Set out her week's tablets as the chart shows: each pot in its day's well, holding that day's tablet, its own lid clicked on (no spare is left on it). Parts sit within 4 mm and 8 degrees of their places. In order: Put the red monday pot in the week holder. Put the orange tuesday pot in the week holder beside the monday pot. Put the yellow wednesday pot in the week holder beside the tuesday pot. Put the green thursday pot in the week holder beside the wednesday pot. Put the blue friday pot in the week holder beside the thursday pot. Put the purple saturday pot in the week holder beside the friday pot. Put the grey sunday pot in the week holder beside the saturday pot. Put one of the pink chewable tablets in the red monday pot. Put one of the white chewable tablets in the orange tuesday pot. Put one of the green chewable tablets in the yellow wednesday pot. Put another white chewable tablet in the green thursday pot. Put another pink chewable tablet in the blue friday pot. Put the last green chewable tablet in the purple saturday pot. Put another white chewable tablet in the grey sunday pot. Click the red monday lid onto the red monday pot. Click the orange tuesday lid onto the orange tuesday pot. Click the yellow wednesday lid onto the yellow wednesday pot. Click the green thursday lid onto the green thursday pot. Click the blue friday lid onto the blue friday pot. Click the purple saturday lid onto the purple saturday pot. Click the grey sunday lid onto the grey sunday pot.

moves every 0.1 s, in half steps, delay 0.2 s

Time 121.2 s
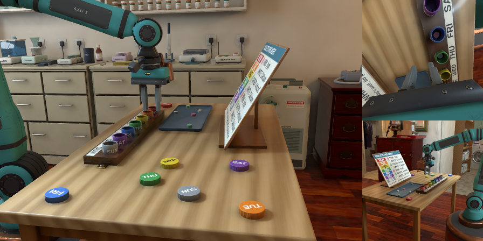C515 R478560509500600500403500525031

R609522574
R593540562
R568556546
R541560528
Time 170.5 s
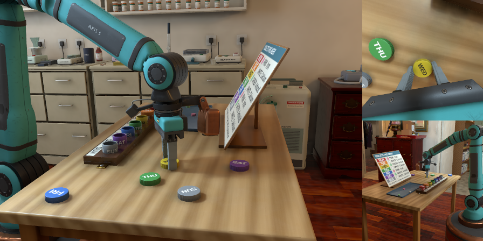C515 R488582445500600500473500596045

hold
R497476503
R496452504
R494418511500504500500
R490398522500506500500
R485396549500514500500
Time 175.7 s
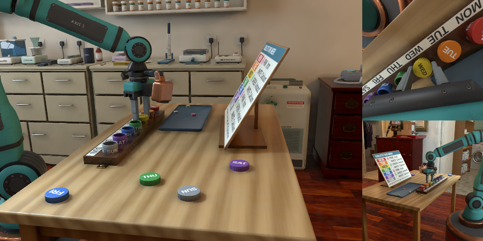C515 R462573529500600500557500582045

R499510499
R499502499
R499500499
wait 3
R497500500500500500510
hold
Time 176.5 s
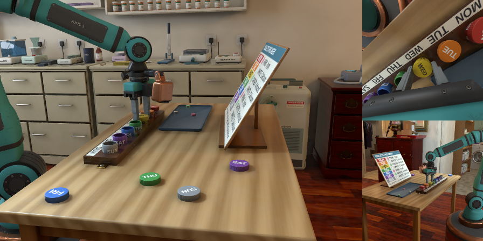C515 R462573529500600500556500583045

hold
hold
R500498500
hold
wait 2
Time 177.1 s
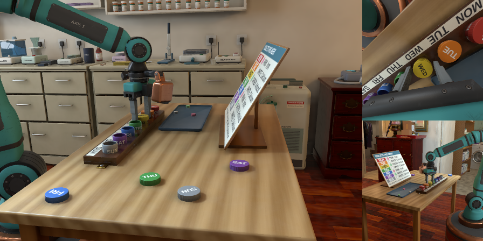C515 R462573529500600500556500583055

R499476496
R499454487
R503432462500504500500
R508428431500506500505
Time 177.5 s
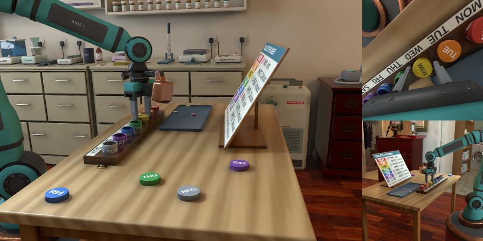C515 R462571528500600500556500583055

R513436397500510500500
R515450376500512500500
R517464364499512499500
R519474357499514499500
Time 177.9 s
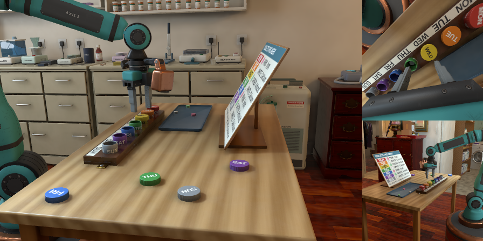C515 R464561515500600501560499580060

R519480354497514500500
R519484351497514500500
R519488351497514500500
R518492352497514500500
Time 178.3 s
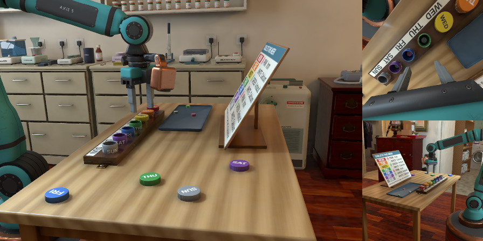C515 R467557493500600501566499575060

R518496352497514500500
R519502351497514500500
R519506351497514500500
R519512351499514501500
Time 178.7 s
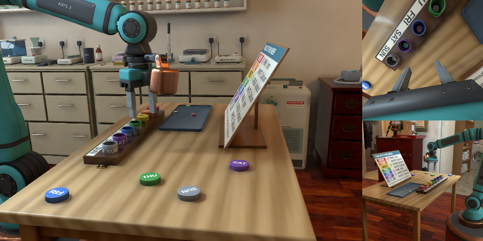C515 R471557470500600501571499570060

R518516352499514501500
R519520354497512500500
R519526354497512500500
R519532359497512500500
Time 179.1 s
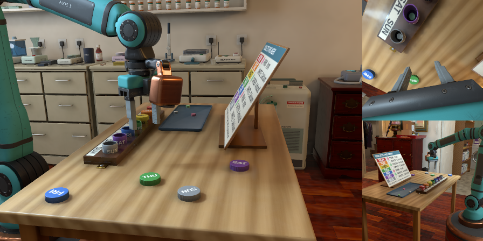C515 R474559447500600501576499564060

R515548379497512500500
R511562404497510500500
R506564441
R503556468
